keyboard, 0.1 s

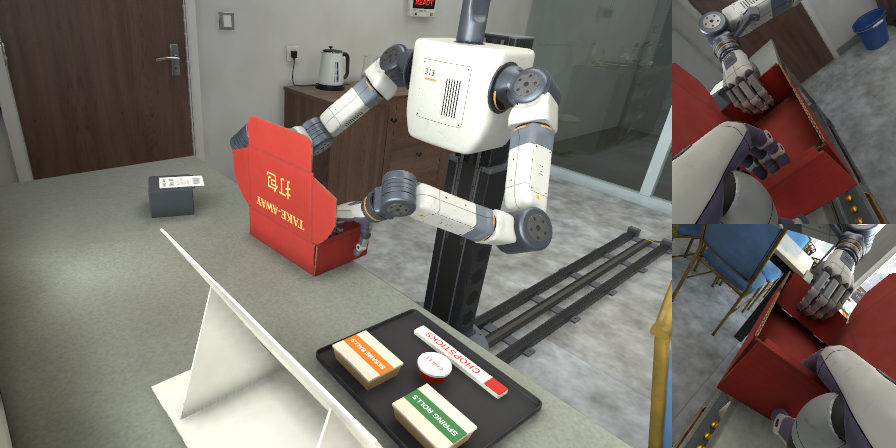R -114 542 1139, 11 98 -18, 64 -21 -74, 3, tips 16 43 120, 21 60 124, 5 62 123, -12 63 122, -28 68 109. L 59 517 966, -13 98 13, 67 18 -72, 51, tips 15 -14 124, 21 -81 125, 4 -79 125, -12 -81 122, -27 -83 109. Base. Camera 1366, 3 44 90, 100 -6 0

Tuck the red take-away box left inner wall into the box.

R> x3 L> x1
